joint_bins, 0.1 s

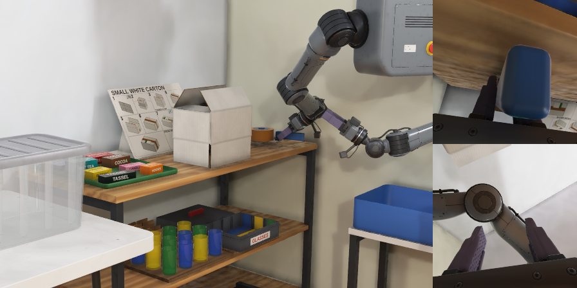R joints -12 11 -83 94 32 46 -5, 153 185 212, 56 63 54, -75 66 0, 60. L joints 47 6 -80 61 8 -81 94, 635 67 44, 63 43 -65, -56 83 1, 26. Torso joints 558. Base. Camera -1812 1619 551, 88 -44 -19, -45 -89 1

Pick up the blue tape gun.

128 128 128 128 128 128 128 164 137 137 114 147 123 119 118 1 128 128 128 128
